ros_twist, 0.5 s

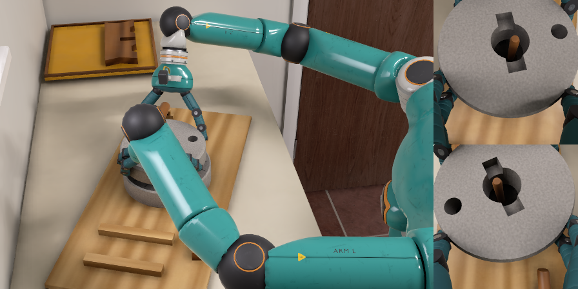R 621 -190 95, 2 54 -84, 100 -5 -1, 126, tips 0 -78 144, 12 79 144, -12 67 147. L 620 -72 95, 4 -55 -83, -100 -9 1, 126, tips 0 78 144, 12 -79 144, -12 -67 147. Base. Camera 394 862 878, 9 -79 -61, -99 -11 0

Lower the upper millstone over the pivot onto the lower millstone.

right_twist: {linear: {x: -0.011, y: 0.004, z: -0.027}, angular: {x: 0.03, y: -0.01, z: 0.00}}
right_gripper: {position: 0.119}
right_thumb: {thumb_x: 0.000, thumb_y: 0.000, thumb_z: 0.000}
right_index: {index_x: 0.000, index_y: 0.000, index_z: 0.000}
right_middle: {middle_x: 0.000, middle_y: 0.000, middle_z: 0.000}
left_twist: {linear: {x: -0.011, y: 0.003, z: -0.024}, angular: {x: 0.02, y: 0.00, z: 0.00}}
left_gripper: {position: 0.119}
left_thumb: {thumb_x: 0.000, thumb_y: 0.000, thumb_z: 0.000}
left_index: {index_x: 0.000, index_y: 0.000, index_z: 0.000}
left_middle: {middle_x: 0.000, middle_y: 0.000, middle_z: 0.000}
cmd_vel: {linear: {x: 0.000, y: 0.000}, angular: {z: 0.000}}
